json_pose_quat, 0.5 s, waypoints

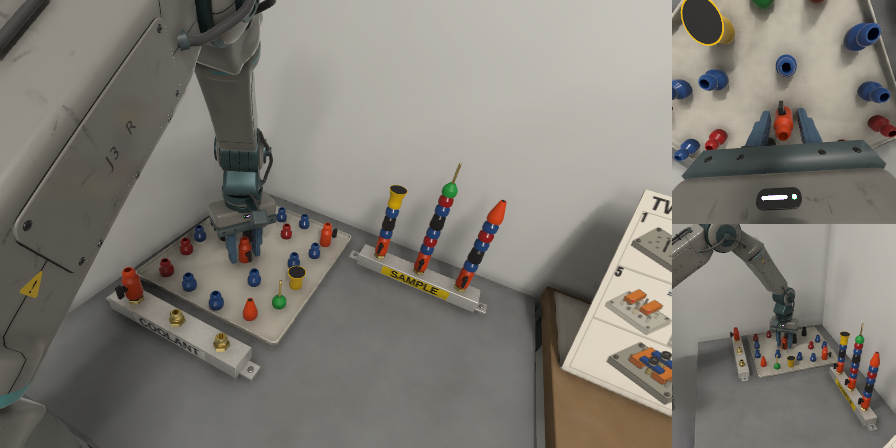R 613 104 842, 0 -1 -100, -76 65 -1, 38. Base. Camera 133 -151 1335, 79 14 -60, 27 -95 14
{"arm": {"position": [0.613, 0.104, 0.842], "rotation": [0.003, 0.419, -0.908, 0.005], "gripper": 0.038}, "base": [0.000, 0.000, 0.000]}

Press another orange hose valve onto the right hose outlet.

{"arm": {"position": [0.612, 0.103, 0.849], "rotation": [0.000, 0.419, -0.908, 0.002], "gripper": 0.000}}
